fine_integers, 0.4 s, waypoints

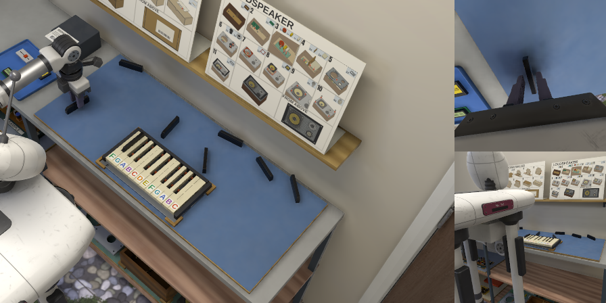R 603 343 42, 0 0 -100, -9 -100 0, 24. Base. Camera -78 -715 1480, 48 33 -81, 65 -76 7
60303,34343,4194,31382,-1404,11,2406,0,0,0

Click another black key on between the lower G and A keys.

60374,34346,4057,31381,-1412,11,6,-3,-17,-1
